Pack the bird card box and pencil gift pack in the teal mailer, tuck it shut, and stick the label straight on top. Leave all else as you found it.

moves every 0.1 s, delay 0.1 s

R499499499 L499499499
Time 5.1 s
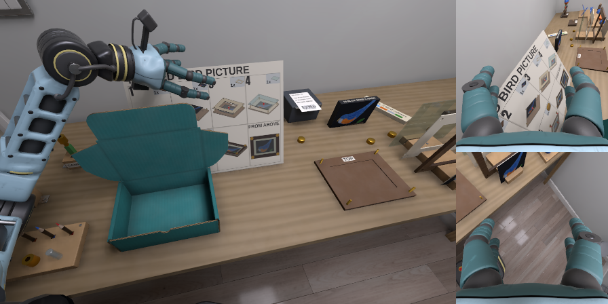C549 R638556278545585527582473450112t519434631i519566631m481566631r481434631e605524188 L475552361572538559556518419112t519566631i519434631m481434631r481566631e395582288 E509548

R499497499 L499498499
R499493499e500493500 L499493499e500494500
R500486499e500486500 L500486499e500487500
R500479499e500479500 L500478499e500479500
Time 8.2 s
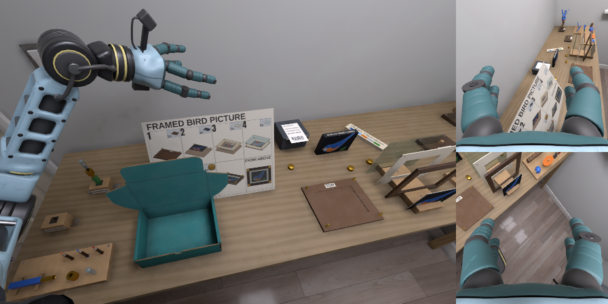C549 R638556278545585527582473450112t519434631i519566631m481566631r481434631e605524188 L476552360574536557557509419112t519566631i519434631m481434631r481566631e395583287 E509548

L510488482468501460500e497513486
L507483480459501450500e497516483
L500477481449502442500e496518479
L491471485440504435500e496519475
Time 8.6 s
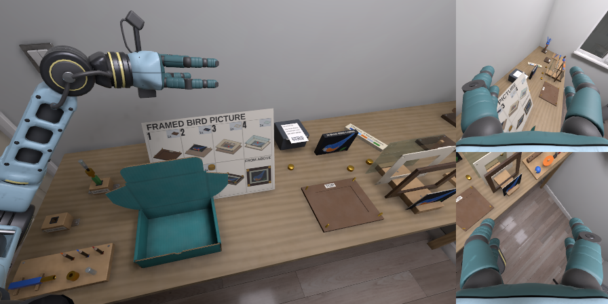C549 R638556278545585527582473450112t519434631i519566631m481566631r481434631e605524188 L480548355586520548552462423112t519566631i519434631m481434631r481566631e394586284 E509548

L478468491431506428500e495519471
L462468500424509423500e495519468
L446473510419512418500e494519464
L431483520417514413500e494517462
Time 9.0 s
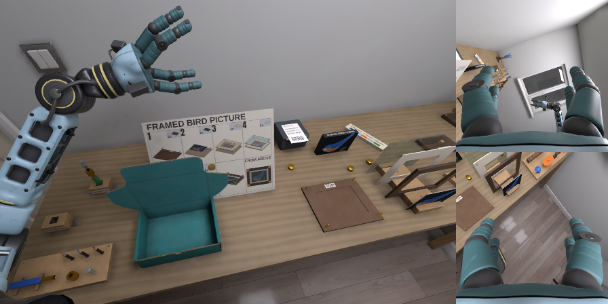C549 R638556278545585527582473450112t519434631i519566631m481566631r481434631e605524188 L475538351588481543489403479112t519566631i519434631m481434631r481566631e392592274 E509548

L418498528418516408500e494514459
L409517533421516404500e494511458
L404538534425515402500e494508457
L405557530430511401500e495505458
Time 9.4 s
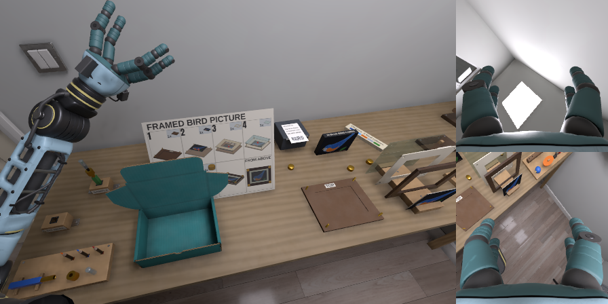C549 R638556278545585527582473450112t519434631i519566631m481566631r481434631e606524189 L445535361553451569419497559112t519566631i519434631m481434631r481566631e389597258 E509548

L410572522437506402500e495502459
L420583511444500405500e495498461
L431587501450494411500e495496464
L443586491456490419500e495494468
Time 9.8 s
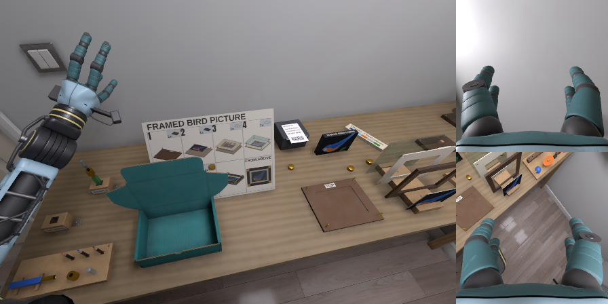C549 R638556278545585527582473450112t519434631i519566631m481566631r481434631e606524189 L415560369514476596486596526112t519566631i519434631m481434631r481566631e387596245 E509548

L455580483462487429500e496493472
L466571479468485439500e496493476
L476559478474485451500e497493481
L483546480479487463500e498494486
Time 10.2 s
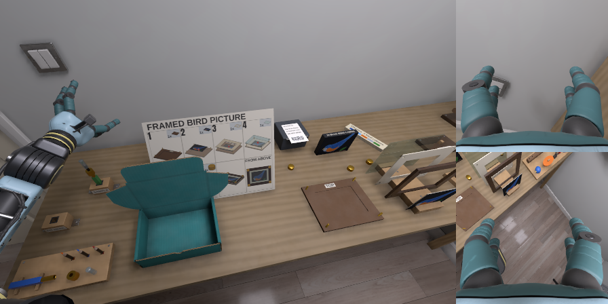C549 R638556278545585527582473450112t519434631i519566631m481566631r481434631e606524189 L401584365497512599555583492112t519566631i519434631m481434631r481566631e386594238 E509548

L489531484485490475500e498496491
L494517490491494486500e499497495
Le499499498
hold
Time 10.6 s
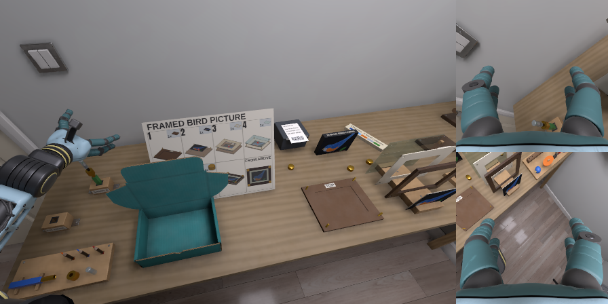C549 R638556278545585527582473450112t519434631i519566631m481566631r481434631e606524189 L396597359493532594582556487112t519566631i519434631m481434631r481566631e386593234 E509548

hold
L500500500
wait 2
R498502503503501503500
R494506512509502510500
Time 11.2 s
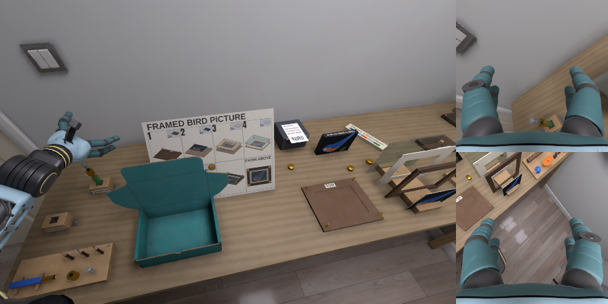C549 R638556278545585527582473450112t519434631i519566631m481566631r481434631e606524189 L396597359493534594582555486112t519566631i519434631m481434631r481566631e386593234 E509548

R488510526519505521500
R481511543529510535500e514519506
R475507560539516550500
R472495574545522565500
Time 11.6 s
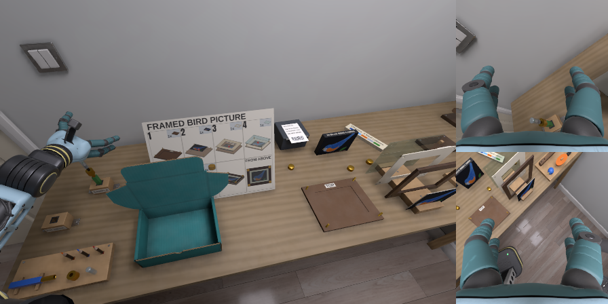C549 R633559289524586544581508441112t519434631i519566631m481566631r481434631e610530191 L396597359493534594582555486112t519566631i519434631m481434631r481566631e386593234 E509548

R476477585549529580500
R490459590548536594500e526538531
R514448589544541606500e526538540
R543448585539544616500e524537546
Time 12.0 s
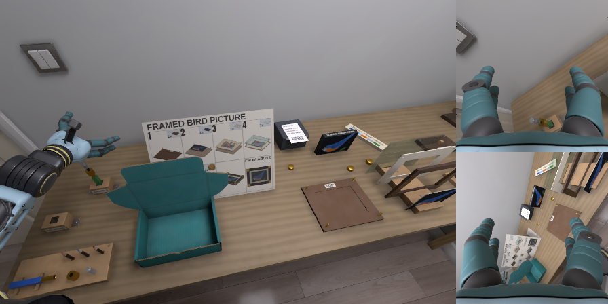C549 R625551318479549584510587452112t519434631i519566631m481566631r481434631e619542201 L396597359493534594582555486112t519566631i519434631m481434631r481566631e386593234 E509548

R572463578533546622500e521530552
R593488570527547624500e517521558
R602519558522548620500
R598547543518550613500
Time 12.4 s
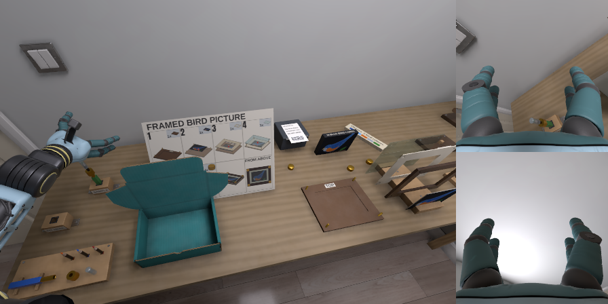C549 R648538344503493600402520504112t519434631i519566631m481566631r481434631e624550219 L396597359493534594582555486112t519566631i519434631m481434631r481566631e385593234 E509548

R585563526515552602500e502497558 Le500500499
R567569509513554589500e497490554
R550562493511554574500e494483549
R533552481509552559500e493481543
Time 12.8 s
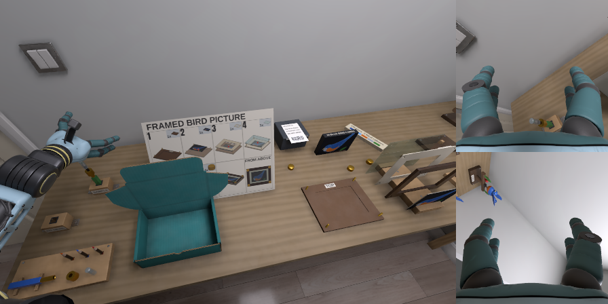C549 R677559354557516581459420544112t519434631i519566631m481566631r481434631e624549237 L396597359493534594582555486112t519566631i519434631m481434631r481566631e386593233 E509548

R521539475507547546500e492480536
R511526474505540534500e492481528
R506515478504531523500e493486521
R502508484502520514500e495490514
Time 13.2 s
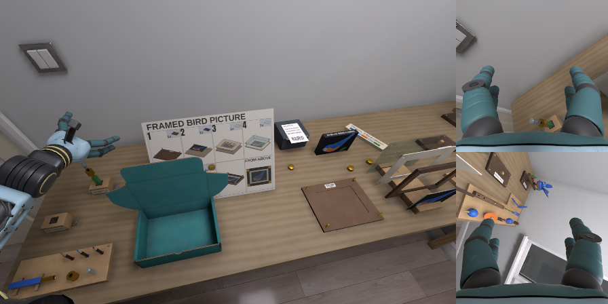C549 R685572347574544552522412542112t519434631i519566631m481566631r481434631e622544245 L396597359493534594582555486112t519566631i519434631m481434631r481566631e386593233 E509548

R500503491501511507500
hold
hold
hold
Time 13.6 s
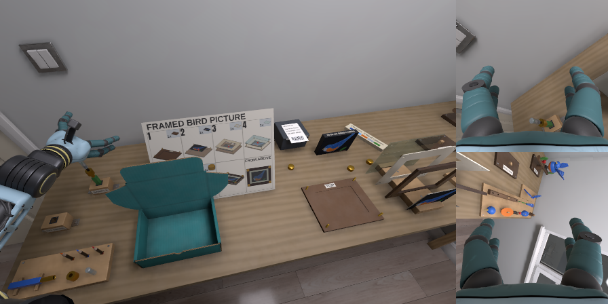C549 R686575343576552540540415535112t519434631i519566631m481566631r481434631e621542248 L396597359493534594582555486112t519566631i519434631m481434631r481566631e386593233 E509548

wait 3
R499498498
hold
hold
R499499498
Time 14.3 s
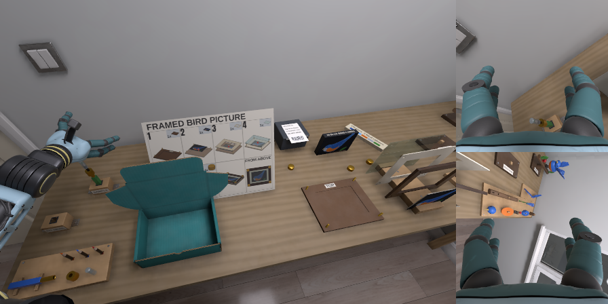C549 R686574343576552539540415535112t519434631i519566631m481566631r481434631e621542248 L396597359493534594582555486112t519566631i519434631m481434631r481566631e386593233 E509548

hold
hold
R496503495499498504500t500507500i500493500m500493500r500507500 L500492498
R491508491499496508500t500512500i500488500m500488500r500512500 L499482498
R483516483498493515500t500511500i500489500m500489500r500512500 L499468498
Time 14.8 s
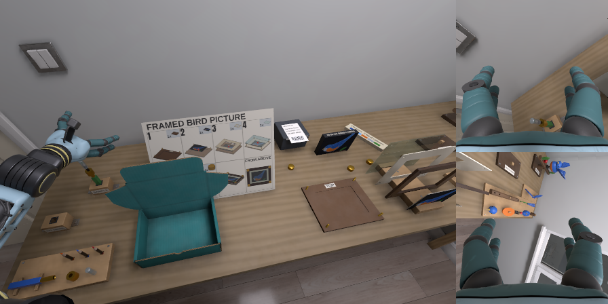C549 R685575342574554540541416536108t519438631i519562631m481562631r481438631e621542247 L396596359493534594582555486112t519566631i519434631m481434631r481566631e386592233 E509548

R476523476497490520500t500511500i500489500m500489500r500511500 L499458498e488485510
R471529472496487525500t500511500i500489500m500489500r500511500 L499461498e489485510
R469532470495485528500t500511500i500489500m500489500r500511500 L500469498e491488508
R468532471495485529500t500511500i500489500m500489500r500511500 L499482499
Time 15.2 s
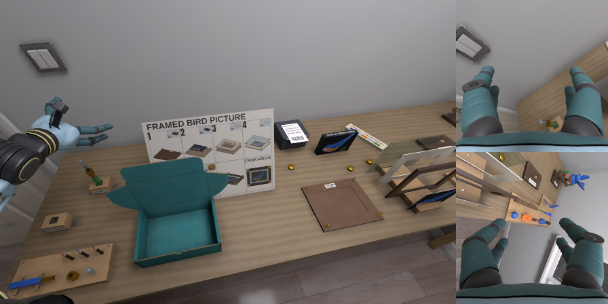C549 R676585334551573545556432546076t519455631i519547632m481547632r481453632e624546236 L396583358493534594582555486112t519566631i519434631m481434631r481566631e382588236 E509548

R469531472496486527500t500511500i500489500m500489500r500511500
R474525477497488523500t500504500i500489500m500489500r500510500
R481518483498491517500t500505500i500496500m500496500r500504500
R488510490i500496500m500496500r500504500
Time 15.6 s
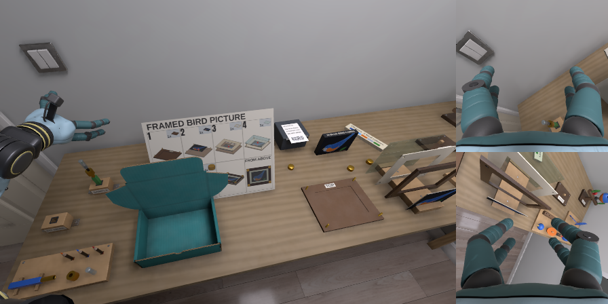C549 R667594326526584547565449556056t519464631i519536632m481536632r481464632e625549230 L396581359493534594582555486112t519566631i519434631m481434631r481566631e381587237 E509548

R494504495499498505500t500507499i500491499m500491499r500509499
Rt500501499i500499499m500499499r500501499 L500500499500500499500
R499500498i500500499m500500499r500500499
Rt500498500i500502500m500502500r500498500
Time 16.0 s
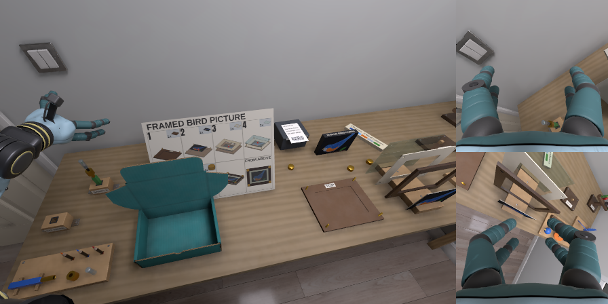C549 R665596325519586547566453559047t519468631i519532631m481532631r481468631e625550228 L396581359493534594583555486112t519566631i519434631m481434631r481566631e381587237 E509548

hold
hold
hold
L498499498
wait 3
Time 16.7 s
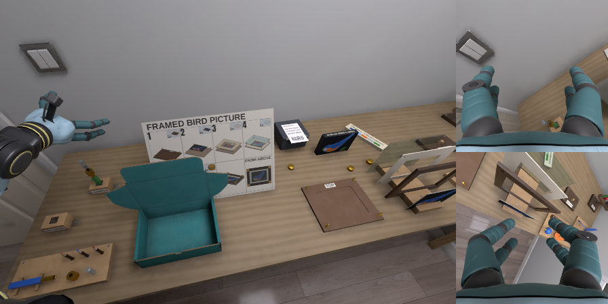C549 R665596325519586547566454559050t519467631i519533631m481533631r481467631e625550228 L396581358493534594583554486112t519566631i519434631m481434631r481566631e381587237 E509548

hold
B500496505
B499488514
B498479523
B498471532
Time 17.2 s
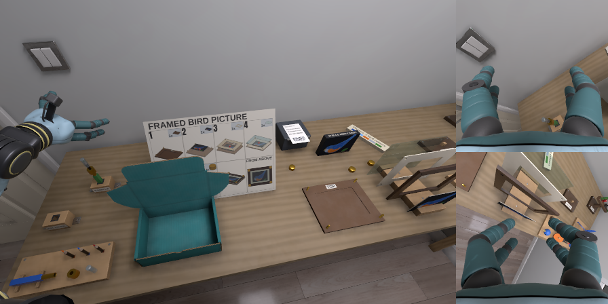C549 R666595325519586547566453559050t519467631i519533631m481533631r481467631e628550229 L396581358493534594583554486112t519566631i519434631m481434631r481566631e384587234 E509548

B498464541
B498457549
B497451555
B497447561
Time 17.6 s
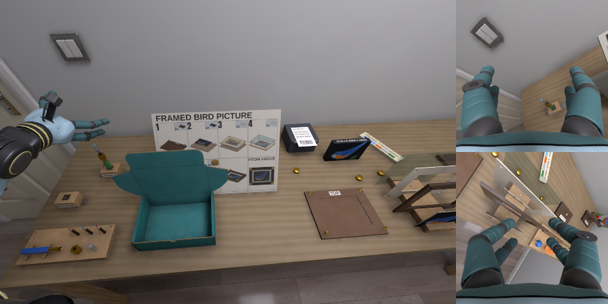C549 R665596325519586547566453559050t519467631i519533631m481533631r481467631e625550229 L396581358493534594583554486112t519566631i519434631m481434631r481566631e382587237 E509548

B498443565
B498439569
B498437571
B498437572
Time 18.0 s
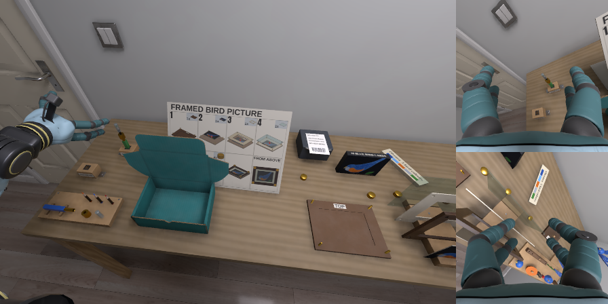C549 R665596325519586547566454559050t519467631i519533631m481533631r481467631e628550232 L396581358493534594583554486112t519566631i519434631m481434631r481566631e385587233 E509548

B498437571
B498439570
B498442567
B498446562
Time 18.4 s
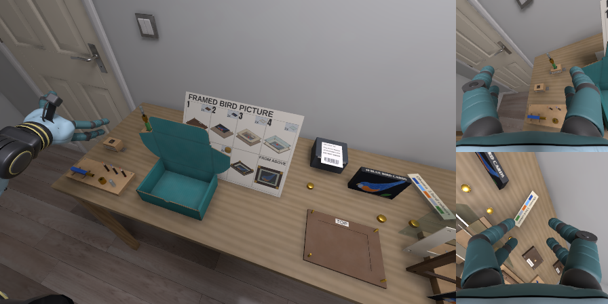C549 R665596325519586547566454559050t519467631i519533631m481533631r481467631e627550232 L396581358493534594583554486112t519566631i519434631m481434631r481566631e383587233 E509548

B498450557
B498456550
B498462543
B498470534
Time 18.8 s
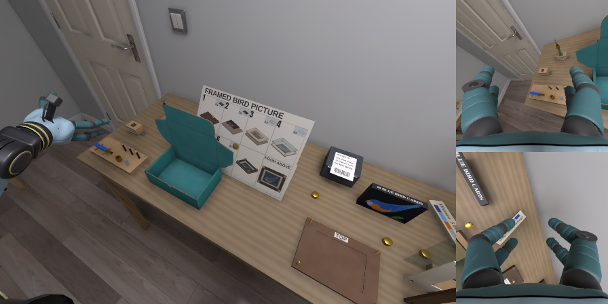C549 R665596325519586547566454559050t519467631i519533631m481533631r481467631e624550229 L396581358493534594583555486112t519566631i519434631m481434631r481566631e380587237 E509548

B498478526
B499486516
B499494507
hold
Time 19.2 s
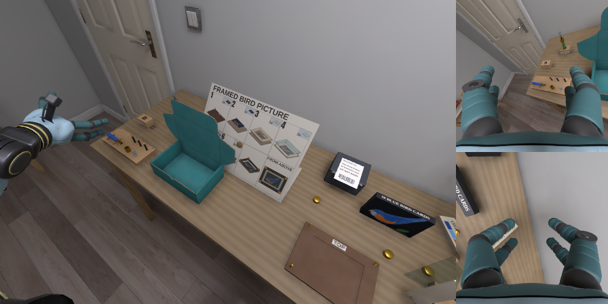C549 R665596325519586547566454559050t519467631i519533631m481533631r481467631e624550229 L395581358493534594583554486112t519566631i519434631m481434631r481566631e380587237 E509548

hold
hold
hold
hold
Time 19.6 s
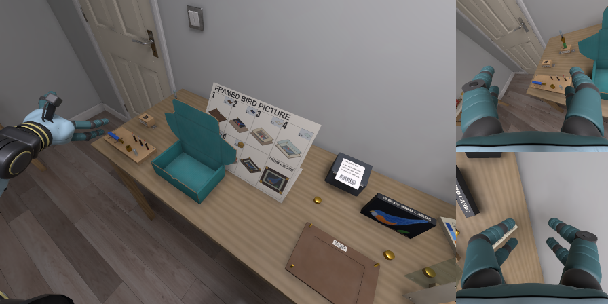C549 R665596325519586547566454559050t519467631i519533631m481533631r481467631e625550228 L396581358493534594583554486112t519566631i519434631m481434631r481566631e382587237 E509548

hold
hold
hold
R492503501500499502500
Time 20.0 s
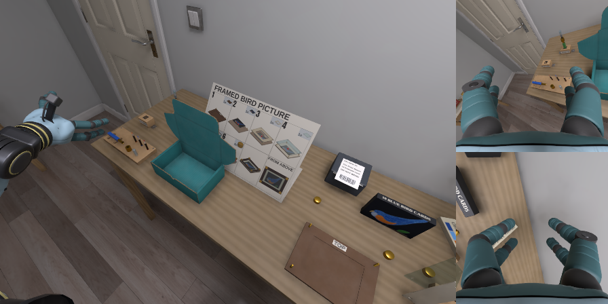C549 R665596325519586547566454559050t519467631i519533631m481533631r481467631e625550228 L396581358493534594583554486112t519566631i519434631m481434631r481566631e381587237 E509548

R485508504499498504500
R471516509499496508500
R460522513498494511500
R455527513498493513500
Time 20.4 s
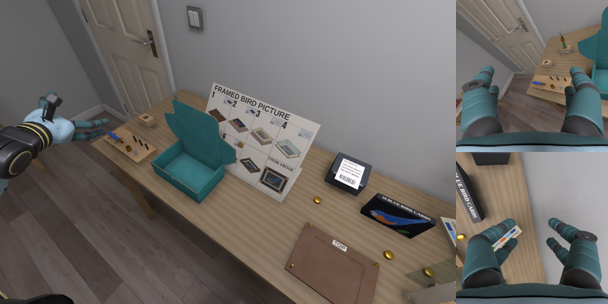C549 R657600327511588546567459562050t519467631i519533631m481533631r481467631e625549230 L396581358493534594583554486112t519566631i519434631m481434631r481566631e381587237 E509548

R455530510498492515500
R461532503498492516500
R469533496498492516500
R478533487498492516500
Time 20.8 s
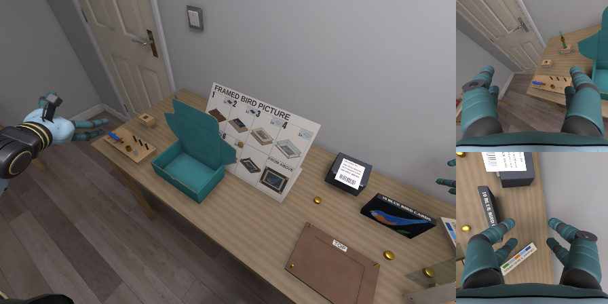C549 R645610330494590544567471568050t519467631i519533631m481533631r481467631e625550233 L396581358493534594583554486112t519566631i519434631m481434631r481566631e381587236 E509548

R486533480498491517500
R496533472497491517500
R504533465497492516500
R512531460498492515500
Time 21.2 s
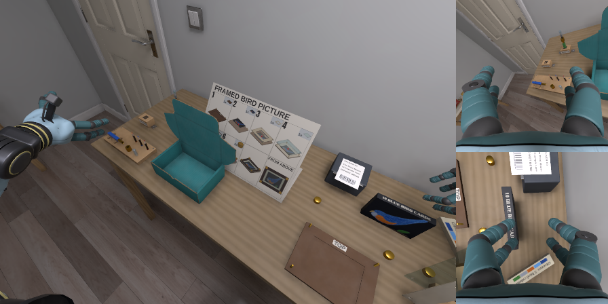C549 R640621323473588539564486575050t519467631i519533631m481533631r481467631e625552234 L396581358493534594583554486112t519566631i519434631m481434631r481566631e381587236 E509548

R516529457498493514500
R516523463499494512500
R512517472499496508500
R507509484499497505500
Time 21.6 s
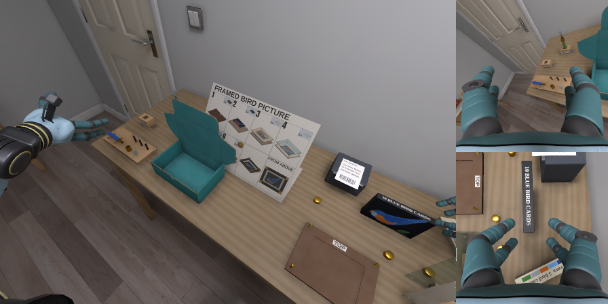C549 R645631310456583535560498580050t519467631i519533631m481533631r481467631e624554235 L396581358493534594583554486112t519566631i519434631m481434631r481566631e381587237 E509548

hold
R500500497
R499500498500500500500
hold
